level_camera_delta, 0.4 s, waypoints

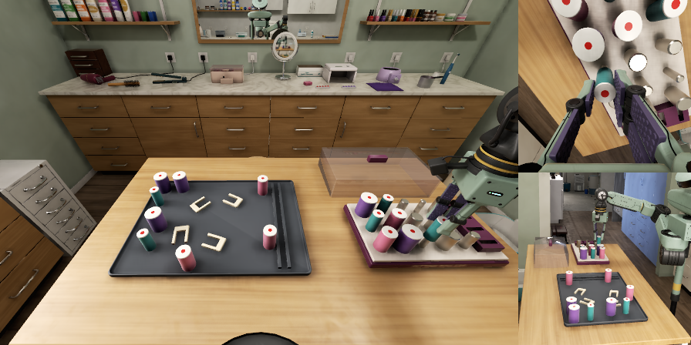R 391 349 269, 0 100 0, 39 0 92, 23. Base. Camera 473, 0 63 78, 100 0 0

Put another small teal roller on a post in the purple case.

R500537500500500500510 B500500500
